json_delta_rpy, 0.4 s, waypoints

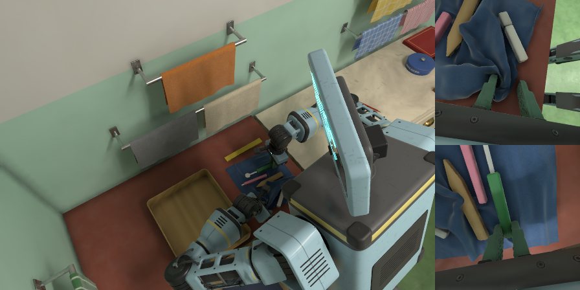R 397 -78 32, 0 0 -100, 97 -24 0, 15. L 268 83 18, -5 -55 -83, -100 9 0, 35. Base. Camera -16 511 1220, 45 -32 -83, -61 -79 -3

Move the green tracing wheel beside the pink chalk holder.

{"right": {"position": {"x": -0.4, "y": 0.1, "z": -5.7}, "grip": 0.07}, "left": {"position": {"x": -0.6, "y": -0.5, "z": -3.0}, "rotation": {"roll": 0.2, "pitch": 0.4, "yaw": 0.0}}, "base": {"forward": 0.2, "left": 0.1, "turn_left": 0.0}}
